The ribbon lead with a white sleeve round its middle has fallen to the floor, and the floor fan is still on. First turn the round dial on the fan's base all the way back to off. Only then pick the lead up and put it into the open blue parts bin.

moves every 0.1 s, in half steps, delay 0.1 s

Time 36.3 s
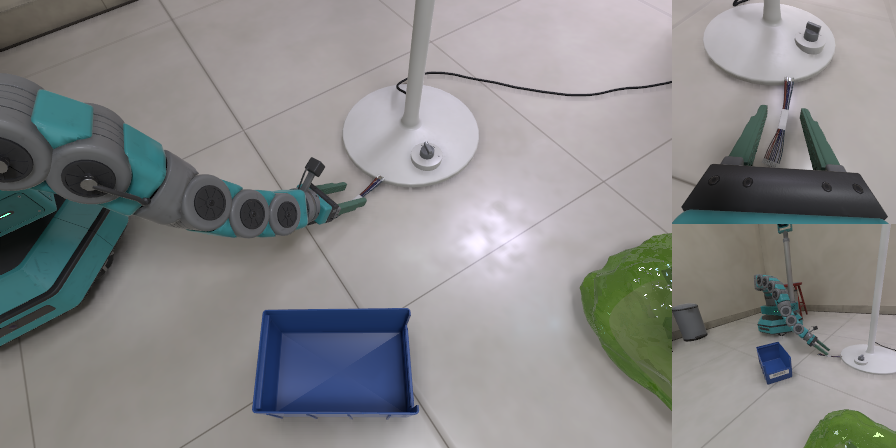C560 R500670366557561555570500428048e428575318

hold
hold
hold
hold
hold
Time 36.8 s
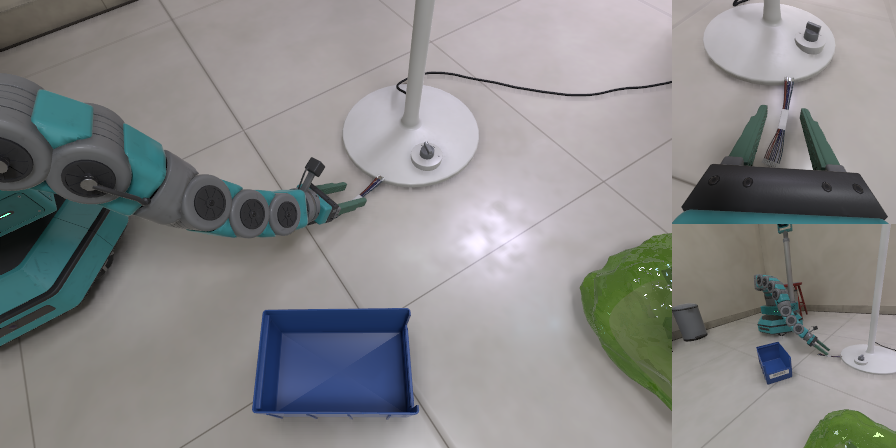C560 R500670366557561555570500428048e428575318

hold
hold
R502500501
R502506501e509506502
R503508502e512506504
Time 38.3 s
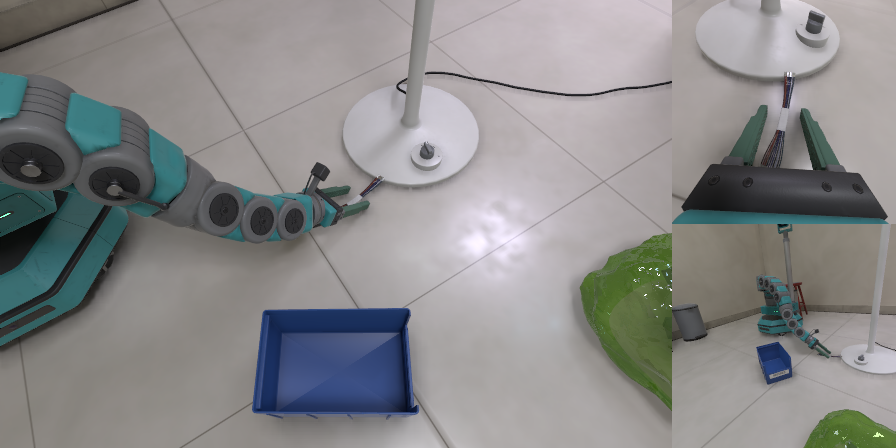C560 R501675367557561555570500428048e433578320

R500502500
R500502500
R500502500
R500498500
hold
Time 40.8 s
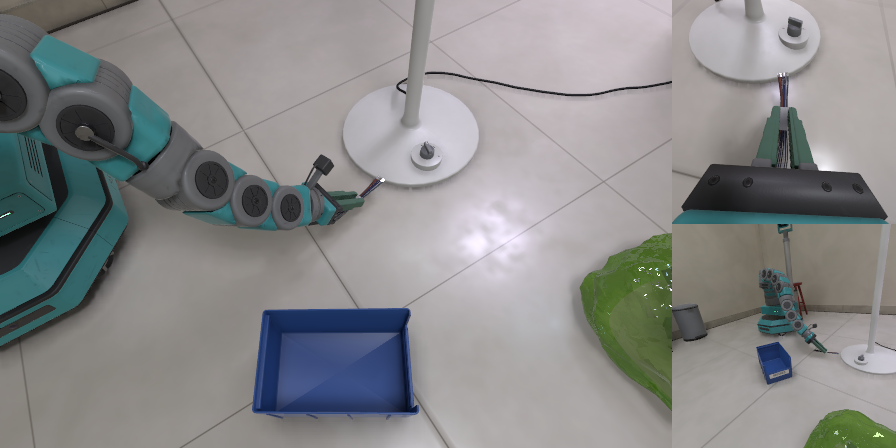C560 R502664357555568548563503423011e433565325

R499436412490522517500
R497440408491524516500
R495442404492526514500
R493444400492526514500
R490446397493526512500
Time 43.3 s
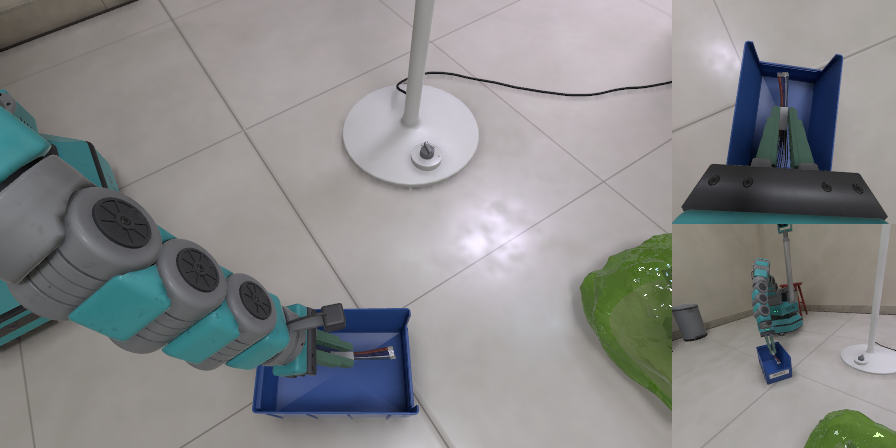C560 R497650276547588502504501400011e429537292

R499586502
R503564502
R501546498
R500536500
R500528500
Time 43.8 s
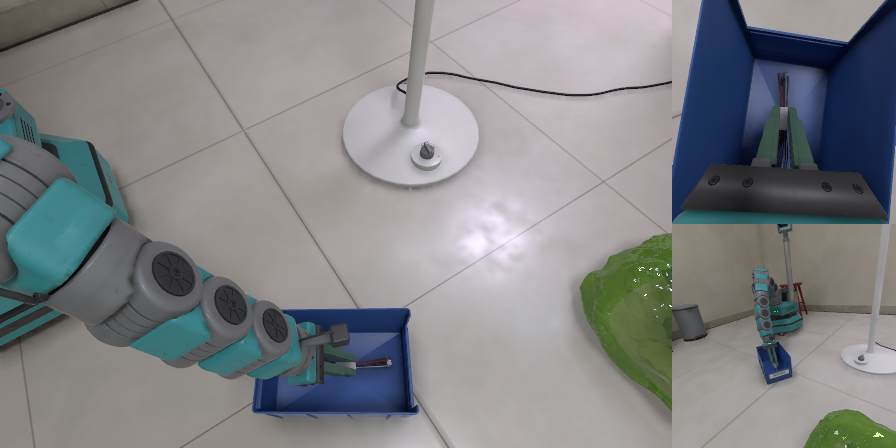C560 R497670277547588502504500400011e432555288

R500516500
hold
hold
hold
hold
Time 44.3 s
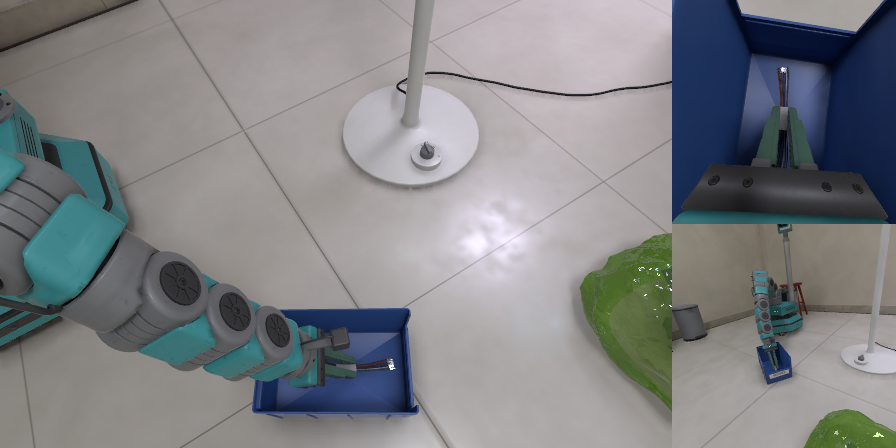C560 R497673276547588502504500400011e432559287

hold
hold
hold
R500496503
hold
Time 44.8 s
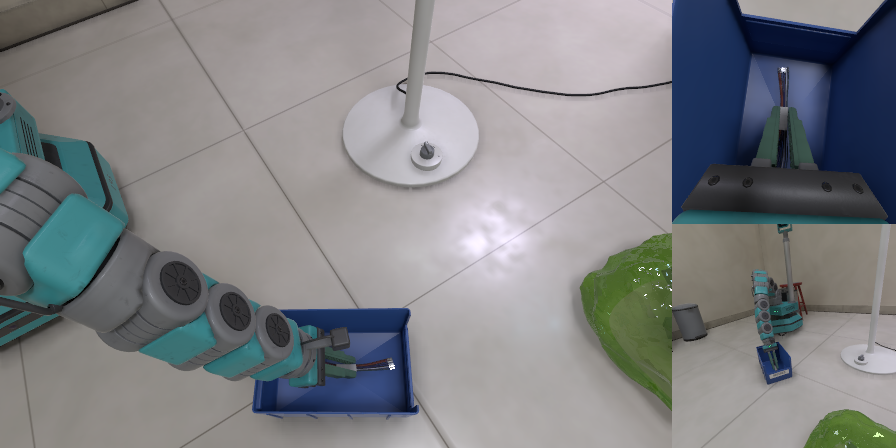C560 R497673277547588502504500400011e432559287

R500498500
hold
R500498500500500500531
hold
hold
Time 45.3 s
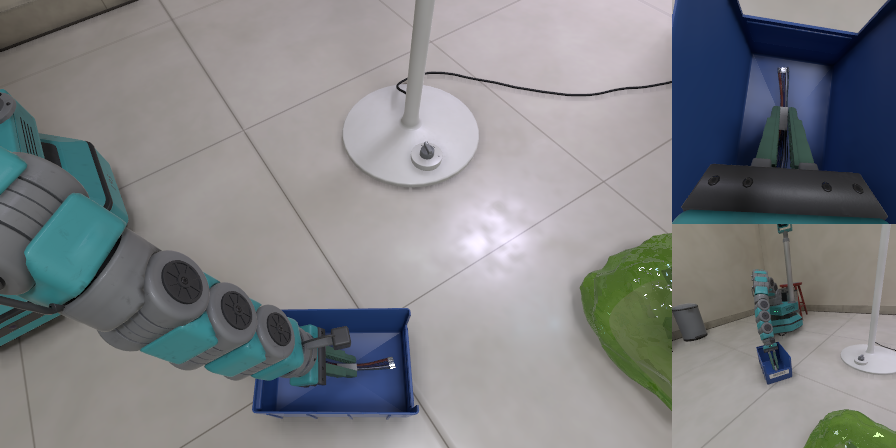C560 R497673277547588502504500400011e432559287

hold
hold
hold
hold
hold
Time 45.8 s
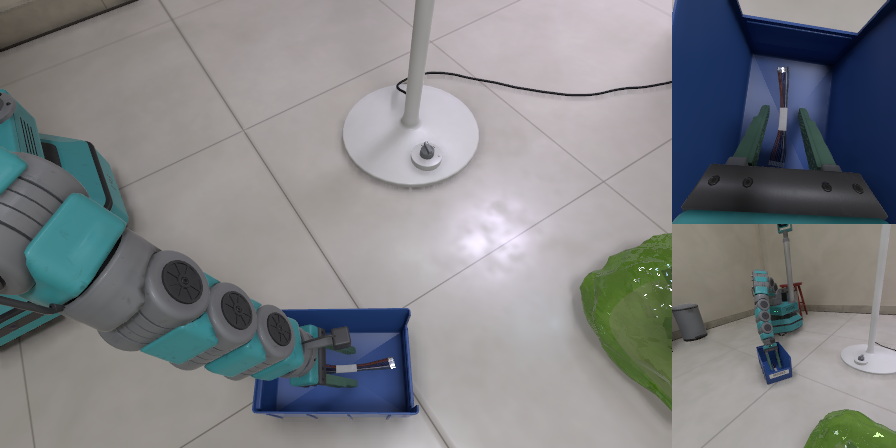C560 R497673277547588502504500400042e432559287

R497486500
R497466500
R498440499
R496414499
R490398500
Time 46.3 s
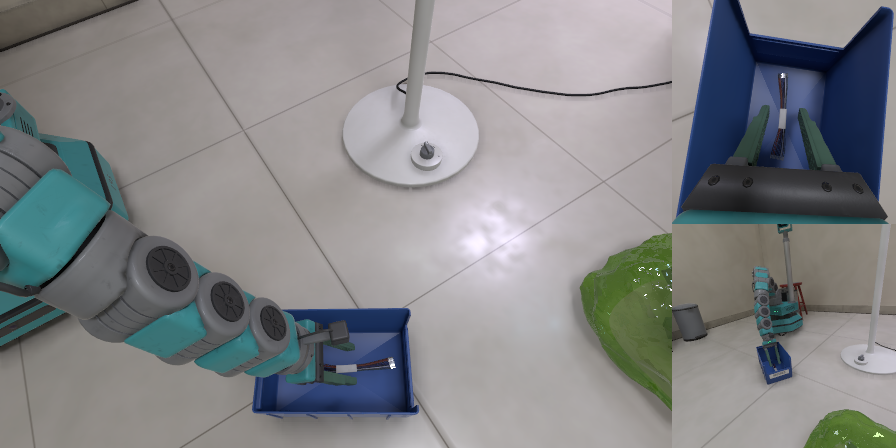C560 R497663277548588502504500400042e432553289

R486396502
R480396503
R473398502
R472412501
R476434502
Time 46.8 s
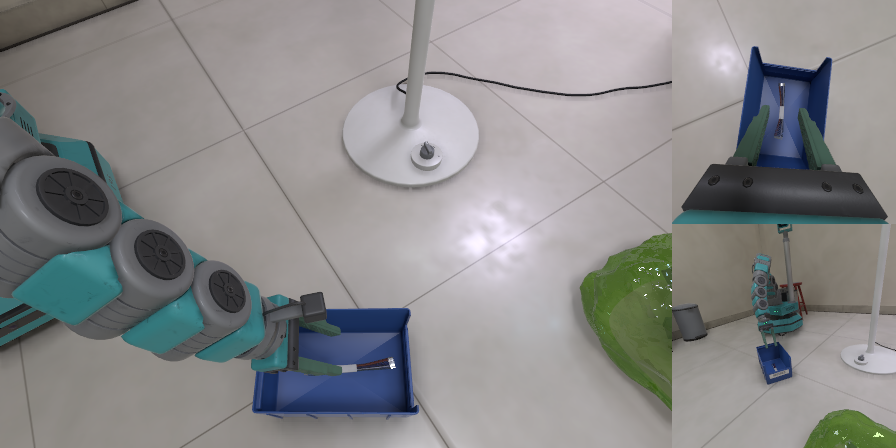C560 R492636276548588502504500400042e426529295

R482462501
R490482500
Re498504509
hold
hold
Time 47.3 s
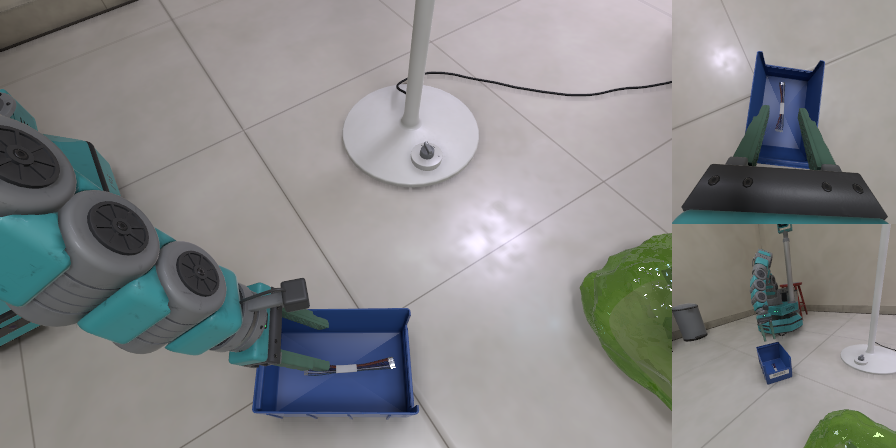C560 R489629277547588502504500400042e422521298

hold
hold
hold
R497498498
hold
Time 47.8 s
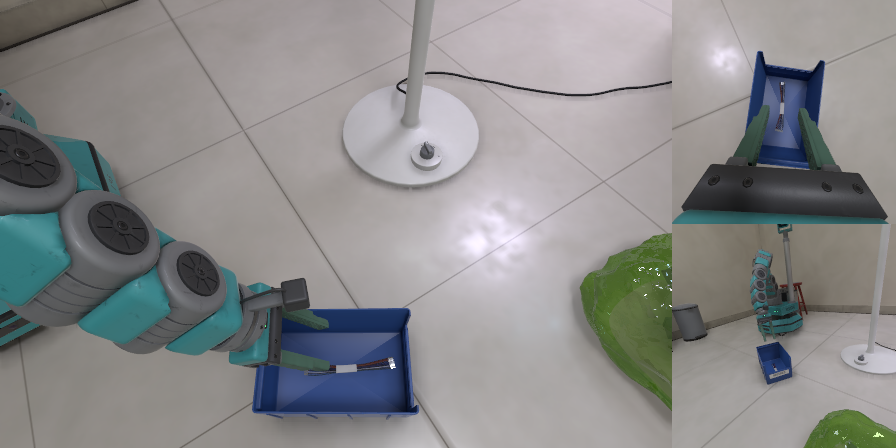C560 R489629277547588502504500400042e422521298

hold
R500498500
hold
hold
hold
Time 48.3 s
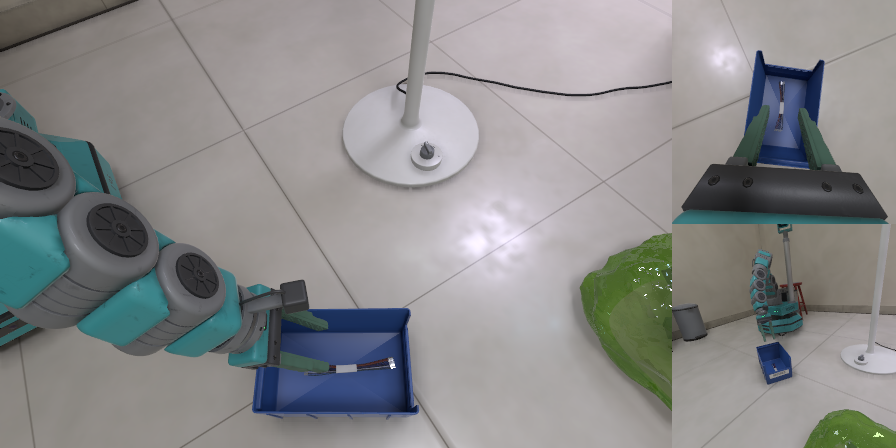C560 R489629276547588502504500400042e422522298

hold
hold
hold
hold
hold
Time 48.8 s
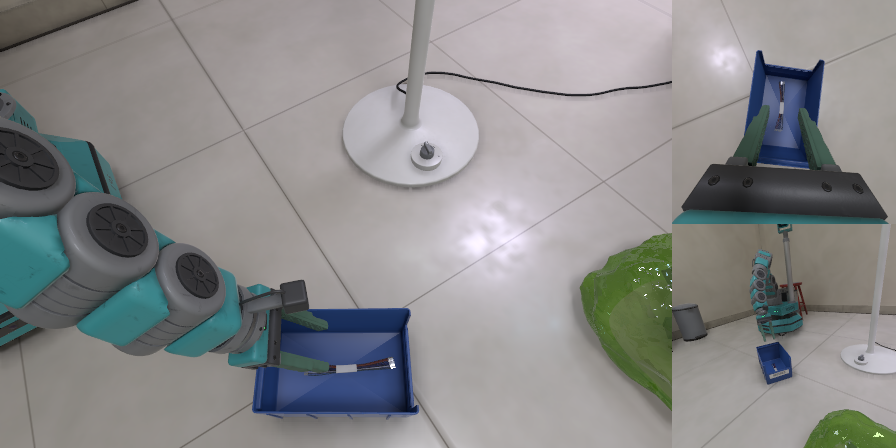C560 R489629276547588502504500400042e422522298

hold
hold
hold
hold
hold
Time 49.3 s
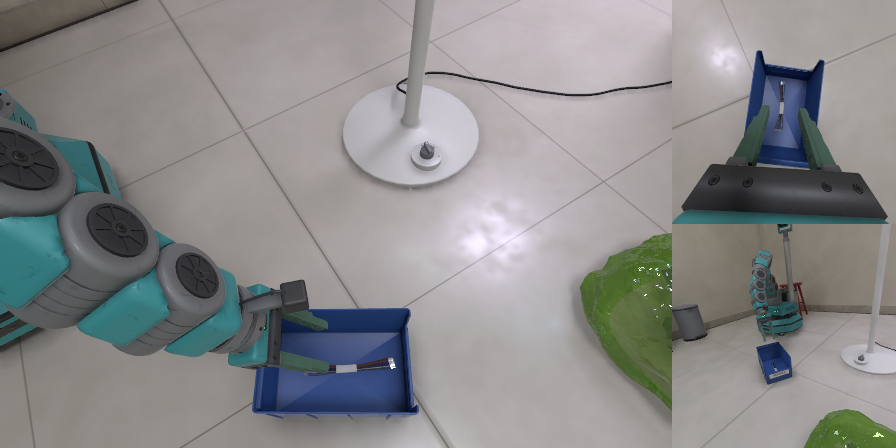C560 R489629276547588502504500400042e422522298

done
